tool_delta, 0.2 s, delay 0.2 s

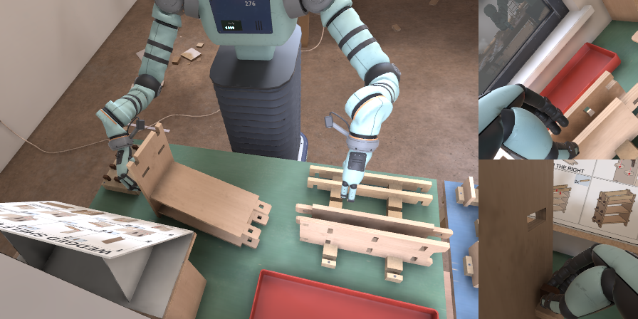R -379 721 462, 50 83 -25, -38 -4 -92, 4, tips 13 31 104, 18 48 104, 4 47 103. L 154 688 378, 0 100 0, 27 0 96, 20, tips 12 -23 104, 18 -56 106, 4 -56 105. Base. Camera 1692, -12 81 58, 99 15 0

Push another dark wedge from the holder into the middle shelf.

R497499505501499501505t499497499i502503500m499504502 L500498501500500500501t500500500i500501500m500500499 B500500500
